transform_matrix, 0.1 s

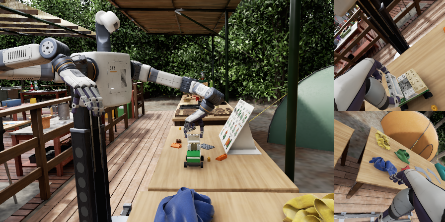R 360 -451 356, 0 0 -100, 100 0 0, 96, tips 15 -12 123, 21 106 124, 4 106 125, -13 107 122, -28 104 102. L 488 112 150, 0 0 -100, 94 33 0, 40, tips 15 -9 124, 15 -81 125, 6 -45 63, -10 -43 56, -22 -42 51. Base. Camera 967 -1037 468, -47 87 -15, 88 47 -4
right matrix: 0.000 1.000 0.000 0.360 1.000 0.000 0.000 -0.451 0.000 0.000 -1.000 0.356; gripper: 0.096; thumb: 0.015 -0.012 0.123; index: 0.021 0.106 0.124; middle: 0.004 0.106 0.125; ring: -0.013 0.107 0.122; little: -0.028 0.104 0.102
left matrix: -0.329 0.944 0.002 0.488 0.944 0.329 -0.002 0.112 -0.003 0.001 -1.000 0.150; gripper: 0.040; thumb: 0.015 -0.009 0.124; index: 0.015 -0.081 0.125; middle: 0.006 -0.045 0.063; ring: -0.010 -0.043 0.056; little: -0.022 -0.042 0.051
base: 0.000 0.000 0.000

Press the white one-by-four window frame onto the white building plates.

right matrix: 0.000 1.000 0.000 0.359 1.000 0.000 0.000 -0.450 0.000 0.000 -1.000 0.356
left matrix: -0.338 0.941 0.002 0.490 0.941 0.338 -0.002 0.104 -0.003 0.001 -1.000 0.139; gripper: 0.025; thumb: 0.016 -0.030 0.122; index: 0.017 -0.061 0.122; middle: 0.006 -0.045 0.062; ring: -0.010 -0.044 0.055; little: -0.021 -0.042 0.051
